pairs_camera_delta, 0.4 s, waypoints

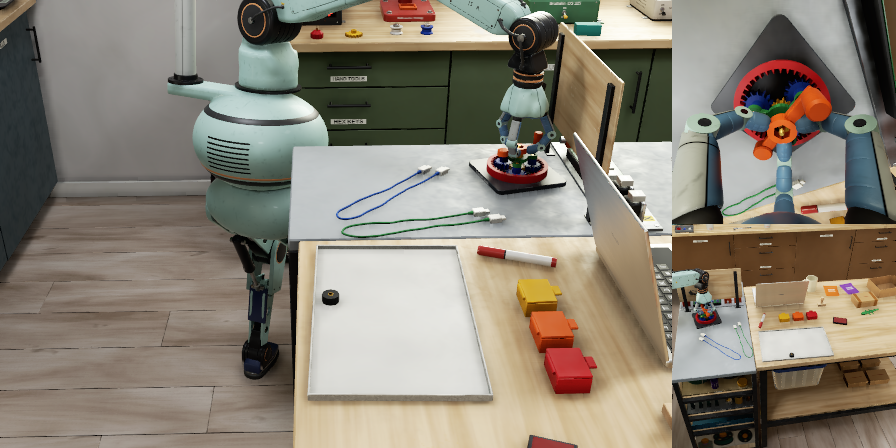R 380 -147 1690, 0 88 48, 49 42 -76, 26, tips 0 -24 132, 18 11 132, -15 9 132. Base. Camera 1621, 0 -88 -48

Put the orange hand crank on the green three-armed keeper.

position x=+0 y=+8 z=+5 grip=-15 thumb thumb_x=+0 thumb_y=+6 thumb_z=-4 index index_x=-6 index_y=-7 index_z=-5 middle middle_x=+3 middle_y=-2 middle_z=-1
